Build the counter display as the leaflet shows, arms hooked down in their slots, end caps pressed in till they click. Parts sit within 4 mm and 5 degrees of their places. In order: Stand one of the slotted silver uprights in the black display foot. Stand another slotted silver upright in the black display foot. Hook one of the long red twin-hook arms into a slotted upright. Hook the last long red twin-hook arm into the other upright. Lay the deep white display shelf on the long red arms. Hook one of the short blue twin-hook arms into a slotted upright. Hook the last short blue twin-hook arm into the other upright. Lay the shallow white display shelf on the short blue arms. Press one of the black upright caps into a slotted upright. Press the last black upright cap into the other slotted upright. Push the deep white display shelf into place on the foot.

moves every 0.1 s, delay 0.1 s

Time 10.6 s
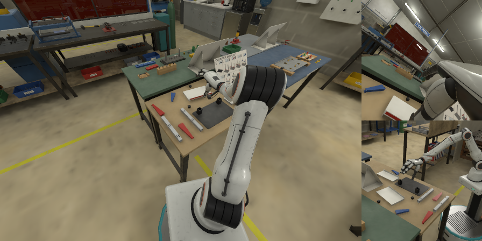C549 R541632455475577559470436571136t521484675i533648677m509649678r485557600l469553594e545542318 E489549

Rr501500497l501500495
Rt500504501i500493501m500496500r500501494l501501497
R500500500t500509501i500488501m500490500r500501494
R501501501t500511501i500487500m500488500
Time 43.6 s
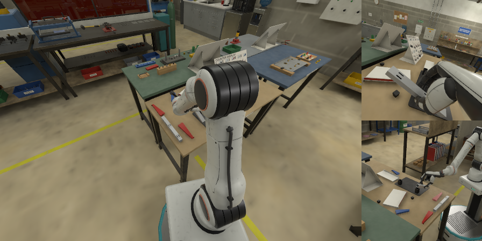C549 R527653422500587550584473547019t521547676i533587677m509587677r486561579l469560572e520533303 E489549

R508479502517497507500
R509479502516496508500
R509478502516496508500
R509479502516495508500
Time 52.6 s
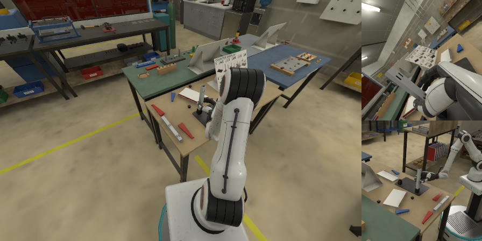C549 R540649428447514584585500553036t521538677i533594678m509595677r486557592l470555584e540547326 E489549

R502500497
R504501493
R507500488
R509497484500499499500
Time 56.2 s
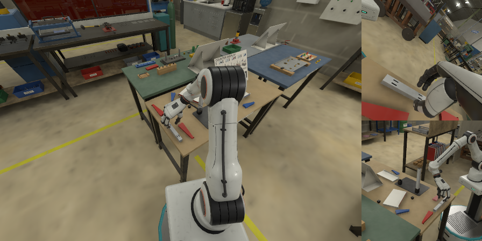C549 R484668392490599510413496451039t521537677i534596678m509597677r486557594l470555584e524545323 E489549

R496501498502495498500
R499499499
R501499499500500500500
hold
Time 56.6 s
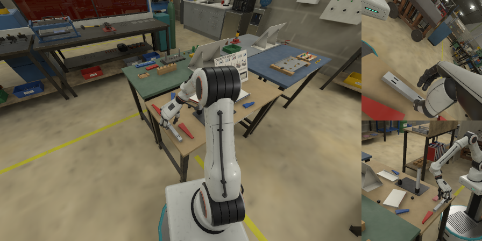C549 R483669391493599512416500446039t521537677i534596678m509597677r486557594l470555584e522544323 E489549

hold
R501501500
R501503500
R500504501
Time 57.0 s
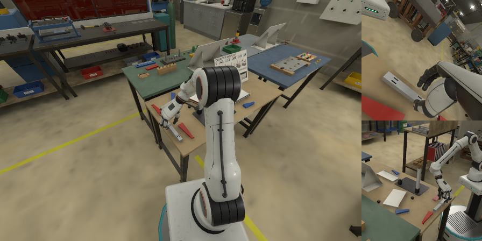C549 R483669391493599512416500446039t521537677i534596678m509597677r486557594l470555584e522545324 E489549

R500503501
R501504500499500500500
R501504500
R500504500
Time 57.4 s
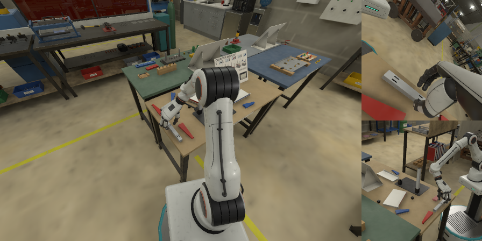C549 R483671392493599511416499446039t521537677i534596678m509597677r486557594l470555584e522546325 E489549

R500504499
R501504499
R501504499
R501504499
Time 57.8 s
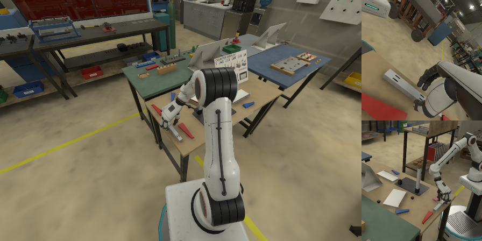C549 R483673392493599511416499446039t521537677i534596678m509597677r486557594l470555584e522547326 E489549

R501504499
R501504499
R500504499
R500504499
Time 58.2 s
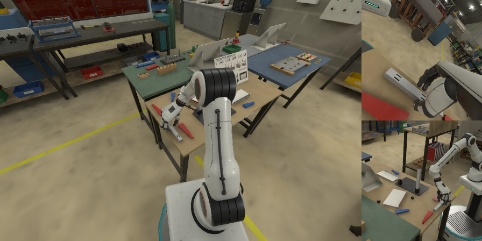C549 R483676392493599510416499446039t521537677i534596678m509597677r486557594l470555584e522548327 E489549

R500504499
R501504499
R501503499
hold
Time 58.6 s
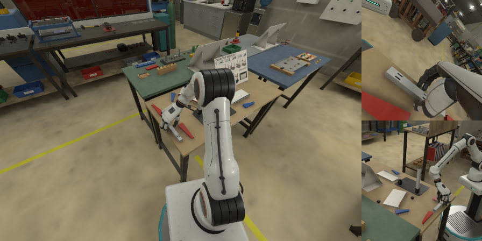C549 R483678392493599510416499446039t521537677i534596678m509597677r486557594l470555584e522549328 E489549

hold
Rt500502500
Rt500507500i500495500m500494500
Rt500512500i500490500m500489500
Rt500511500i499489500m500489500
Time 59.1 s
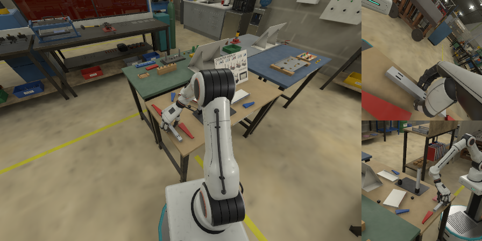C549 R483678392493599511416499446031t521541677i534593678m509593678r486557594l470555584e522549328 E489549

Rt500500499i499496500m500495500
Rt500503499i499500500m500499499
Rt502518495i499494498m500493497r500500497l501501498
Rt503531490i498488496m499487494r500500496l501501496
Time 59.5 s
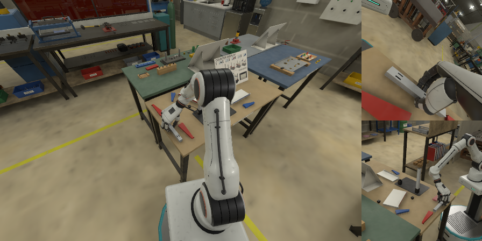C549 R483678392493599511416499446022t521544677i533588678m509588678r486557594l470555584e522549328 E489549

Rt504538485i498483494m499483492r500500496
Rt504535486r500500496l501501496
Rm499482492r500500496l501501497
Rt503533487r499500496l501501497
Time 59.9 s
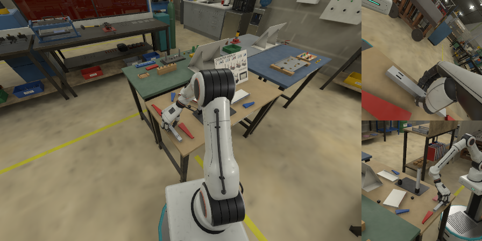C549 R483678392493599511416499446018t522548676i534587678m509588678r486557588l470557579e522549328 E489549

Rt503532488i497484495m499483493r499501496l500501497
Rt503531489i497485495m499484493r500501496l500501497
Rt503530489r500501496l500501497
R500497499t503529489i498486495r500501496l500501497
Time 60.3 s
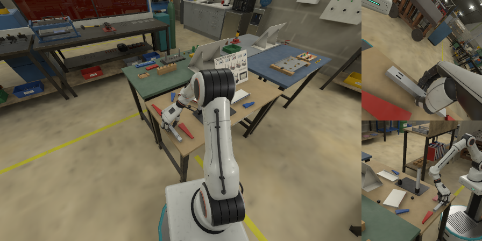C549 R483678392493599510416499446019t521547676i533587678m509587678r486558583l470558575e522549328 E489549

R501492500t502528490m499485494r499501497
R502485502501502501500r499502498l500501499
R504477507501506503500
R507471512500511504500
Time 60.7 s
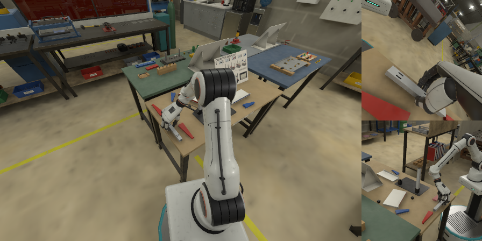C549 R483674392492599511415499448019t521547676i533587678m509588678r486560580l469559572e523546325 E489549

R511467520500517506500
R514464526500522509500
R517463529499525511500
R518463531499527513500t502527491i498487496r500501499
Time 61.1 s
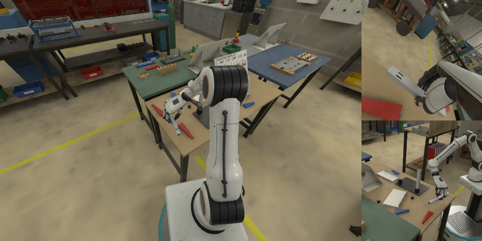C549 R488660402485598514404489474019t521547676i533587678m509587678r485560580l469560572e529542321 E489549

R519464531499527513500
R520464531499526513500
R521462531499526515500t502527491m499486494
R521462530498526516500t502526491i498488496
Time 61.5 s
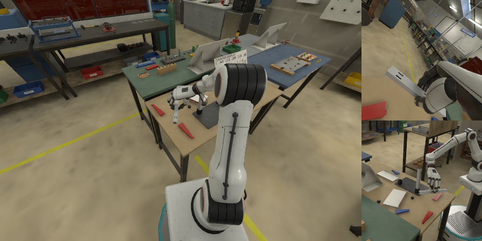C549 R495644417473594521406470513019t521547677i533587678m509587678r486561579l469560572e535539316 E489549

R522463529498525516500m499487494
R522464530498525517500
R523466528498523518500i499488496
R524466527497523519500
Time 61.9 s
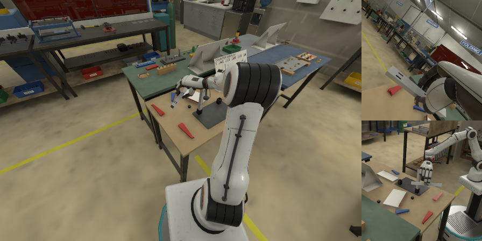C549 R504629430459586530428450547019t521547677i533587678m509587678r486561579l469560572e539538313 E489549

R526468526497523519500
R527471525497523520500
R529475524497522521500
R531479523497521521500
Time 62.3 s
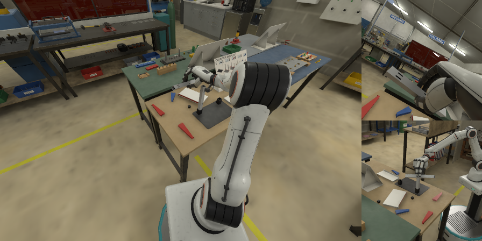C549 R515615443447574542465436569019t521547677i534587678m509587678r486561579l469560572e541537311 E489549

R535485521497521522500
R539492519496521522500
R542500516495520522500
R545507514495520522500
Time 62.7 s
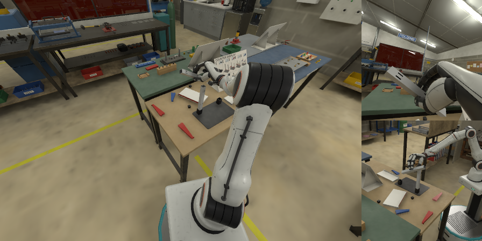C549 R531609452440558556510437577019t521547677i534587678m509587678r486561579l469560572e544538312 E489549

R547514511495519521500
R547519508494519520500
R549524506494519520500
R546525504495518519500
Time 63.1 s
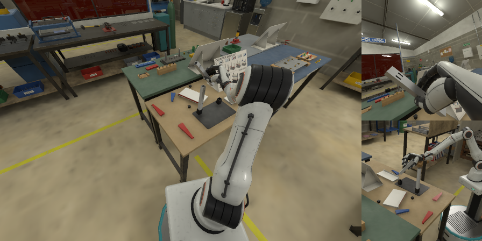C549 R552615458442544568550453573019t521547677i534587678m509587678r486561579l469560572e548542316 E489549

R544528502495517518500
R541528500496515516500
R534526500496513512500
R524521499498509508500
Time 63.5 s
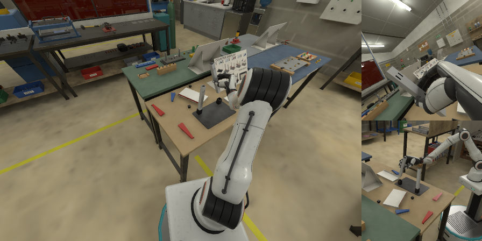C549 R572626459449533579576474560019t521547677i534587678m509587678r486561579l469560572e552547321 E489549

R514515499499506505500
R507510499499503502500
R501504499
hold
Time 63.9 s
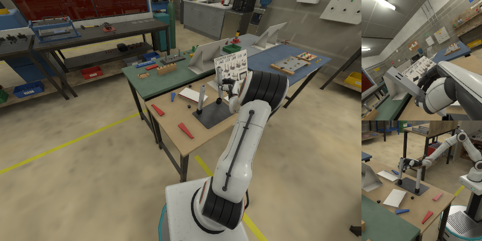C549 R578633459452531582581480555019t521547677i534587678m509587678r486561579l469560572e554549323 E489549

hold
hold
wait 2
R498498499
hold
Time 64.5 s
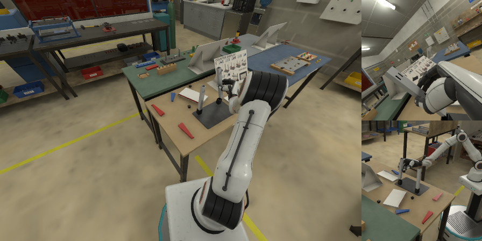C549 R578633459453532582581480555019t521547677i534587678m509587678r486561579l469560572e554549323 E489549

hold
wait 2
R500500499500500502500
R500502499499501502500
R500504499
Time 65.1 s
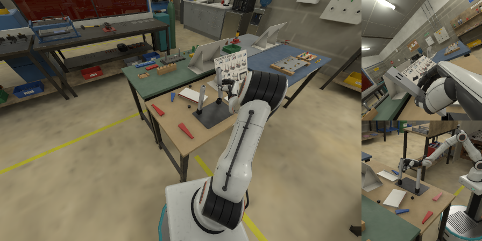C549 R578634459452531582582482555019t521547677i534587678m509587678r486561579l469560572e554549323 E489549

R499503499
R500503499
R500503499
R500502499
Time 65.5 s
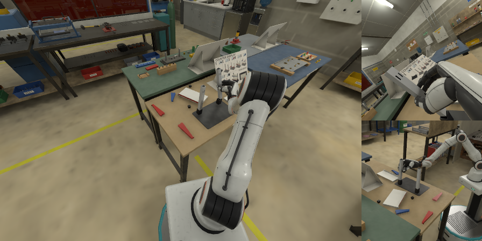C549 R578636459453532582582482554019t521547677i534587678m509587678r486561579l469560572e554550325 E489549

R499501499
R497500499
R496499499
R497498499500500501500
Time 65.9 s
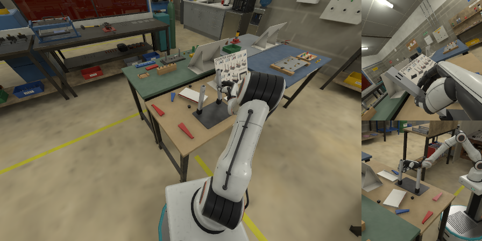C549 R577637459453532582582482554019t521547677i534587678m509587678r486561579l469560572e554551325 E489549

R499498499501500502500
R502499498501500504500
R505500498501500505500
R506500498501499505500
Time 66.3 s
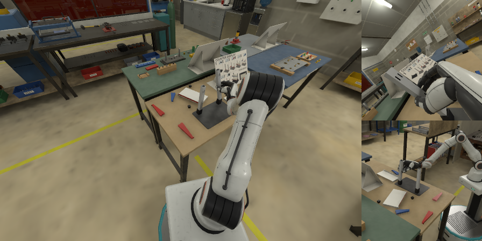C549 R577637459451529582583485554019t520547676i534587678m509587678r486561579l469560572e554551325 E489549

R506501498501499505500
R505501497501500504500
R505501497501501504500
R505500498501500504500
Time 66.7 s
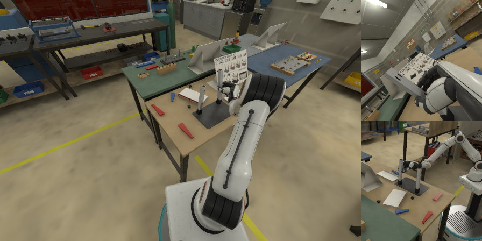C549 R580638459449525582583490554019t520547676i534587678m509587678r486561579l469560572e556553326 E489549

R505501498501500504500
R505501497501500504500
R505501497501500504500
R505500498501500504500t504526491m499485494
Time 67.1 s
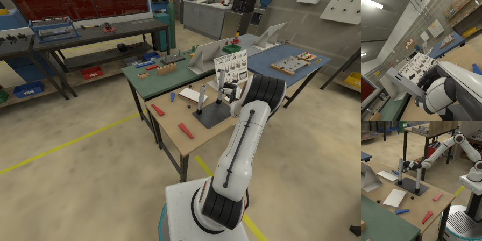C549 R582639458448520583584494554019t520547676i534587678m509587678r486561579l469560572e558554327 E489549

R505501498501500503500
R505502498501500503500
R505502498501500504500
R504502498501500504500
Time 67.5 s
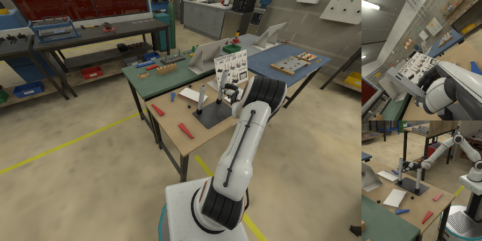C549 R584640458447517583584498554019t521547677i534587678m509587678r486561579l469560572e560556328 E489549

R503502498501500503500
R502503498500500502500
R501503499
R500504499
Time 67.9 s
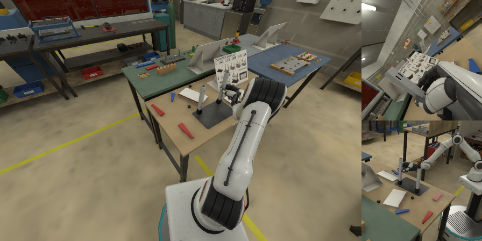C549 R586642457446514583584501554019t521547677i534587678m509587678r486561579l469560572e561558329 E489549

R500504499501501500500
R499504499
R499503499500500500500
R500503499
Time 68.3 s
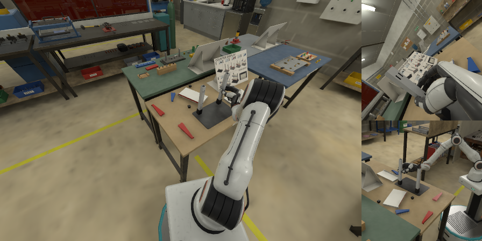C549 R586644458446513583584501554019t521547677i534587678m509587678r486561579l469560572e562560330 E489549

R500504498
R499505498
R499504499
R499503499
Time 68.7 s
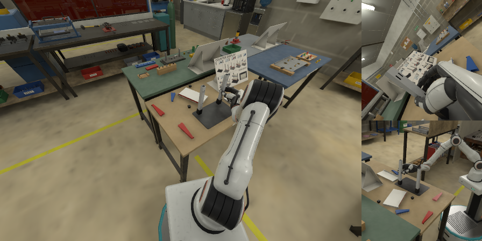C549 R586647457446514583584501554019t521547677i534587678m509587678r486561579l469560572e562561331 E489549

R499503499
R500503499
R500503499
R500503498
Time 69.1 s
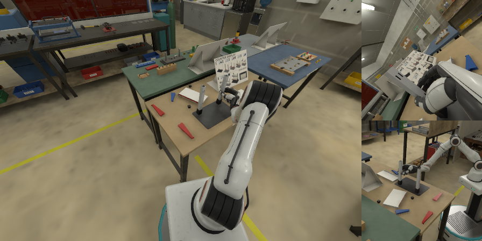C549 R586649458446513583584501554019t521547677i534587678m509587678r486561579l469560572e563563332 E489549

hold
hold
R499498499500500500500
hold
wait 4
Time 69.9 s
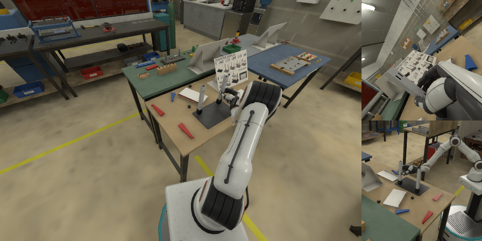C549 R586649457446513583584501554019t521546677i534587678m509587678r486561579l469560572e563563332 E489549

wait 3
Rt502513496i499494498m499493497
Rt501500500i500499500m500499500
Rt500499500i500501500m500501500r501500500l499500500
Rt500499500i500502500m500502500
Rt500499500i500503500m500502500
Rt500498500i500503500m500503500r499500500l501500500
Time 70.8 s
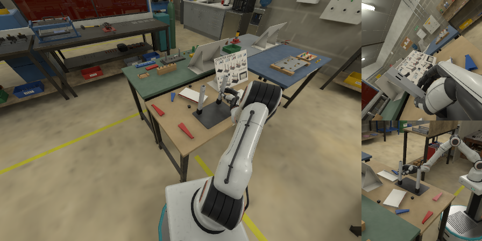C549 R586649457446513583584501554024t521543677i534589678m509589678r487561579l468560572e563563332 E489549

Rt500493500i500506500m500506500r499500504l501500502
Rt500494500r499498505l502497505
Rr500497510l502497508
Rt501500500l501498504
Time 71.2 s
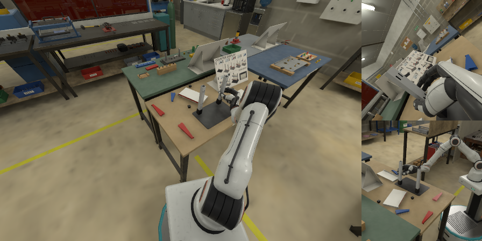C549 R586649458446513583584501554036t521537677i534595678m509595678r486558586l469557578e563563332 E489549

Rr500500505l500500502
Rr500500503l500500502
Rr500500503
Rl500500502
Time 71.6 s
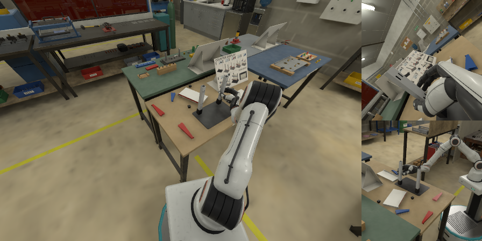C549 R586649457446513583584501554036t521538677i534595678m509595678r486557592l469556581e563563332 E489549

Rr500500502l500500502
R500500498
R502500495l501500502
R505500491l501499501
R508498488l501499501
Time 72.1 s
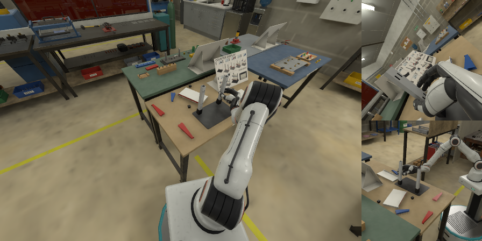C549 R587650456446513583584501554036t522538677i534595678m509595678r486557594l470556584e564562331 E489549

R509497486
R509496486
R507497487
R505497490
